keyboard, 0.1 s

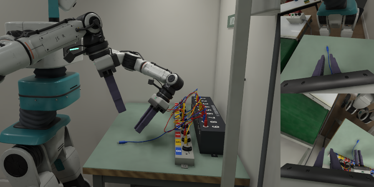R -60 222 778, 33 94 8, -22 0 97, 22. L -6 406 1079, -61 77 -17, -20 5 98, 22. Base. Camera 1251, 0 22 97, 100 -1 0

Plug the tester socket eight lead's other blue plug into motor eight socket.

L> a2 f4 w1 i1 j2
